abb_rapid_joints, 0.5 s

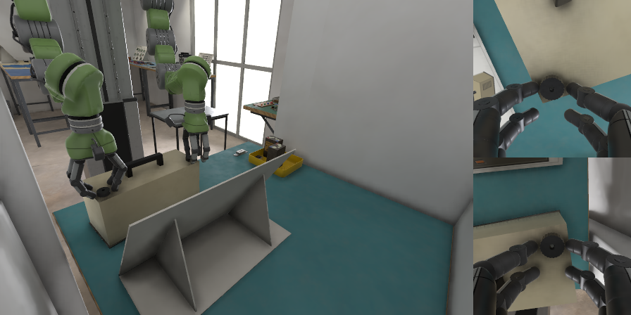R joints 4 -4 46 62 132 131 -136, 511 -229 160, 0 0 -100, -9 -100 0, 32, tips 18 -24 147, 18 24 147, -18 23 146, -18 -24 146. L joints -18 10 26 70 130 134 130, 519 51 160, 0 0 -100, -95 32 0, 31, tips 18 24 147, 18 -23 147, -18 -24 147, -18 23 146. Torso joints 838. Base. Camera 1054 -349 494, -59 67 -45, 72 69 7
T_ROB_R: MoveAbsJ [3.9,-4.4,45.9,62.4,132.3,130.7,-136.3], vmax, fine, tool0;
T_ROB_R: g_MoveTo 31.5;
T_ROB_R: Set_thumb [17.9,-23.8,146.7];
T_ROB_R: Set_index [18.4,23.7,146.6];
T_ROB_R: Set_middle [-18.4,23.4,146.2];
T_ROB_R: Set_ring [-18.4,-23.5,146.4];
T_ROB_L: MoveAbsJ [-18.5,10.0,25.9,70.1,130.2,134.2,129.8], vmax, fine, tool0;
T_ROB_L: g_MoveTo 31.1;
T_ROB_L: Set_thumb [18.4,23.8,146.9];
T_ROB_L: Set_index [18.4,-23.3,146.6];
T_ROB_L: Set_middle [-18.4,-23.7,146.6];
T_ROB_L: Set_ring [-18.4,23.5,146.5];
Set_torso [837.7];
Set_base [0.0,0.0,0.0];

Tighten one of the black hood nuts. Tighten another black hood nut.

T_ROB_R: MoveAbsJ [4.0,-4.4,46.0,62.3,132.2,130.9,-136.4], vmax, fine, tool0;
T_ROB_R: g_MoveTo 20.0;
T_ROB_R: Set_thumb [18.5,-17.3,146.7];
T_ROB_R: Set_index [18.4,17.5,146.6];
T_ROB_R: Set_middle [-18.4,19.4,146.2];
T_ROB_R: Set_ring [-18.4,-18.5,146.4];
T_ROB_L: MoveAbsJ [-18.4,10.0,26.0,70.0,130.2,134.2,129.5], vmax, fine, tool0;
T_ROB_L: g_MoveTo 9.4;
T_ROB_L: Set_thumb [18.4,16.4,146.9];
T_ROB_L: Set_index [18.4,-17.1,146.6];
T_ROB_L: Set_middle [-18.4,-17.5,146.6];
T_ROB_L: Set_ring [-18.4,17.4,146.5];
Set_base [-0.1,-0.1,0.0];
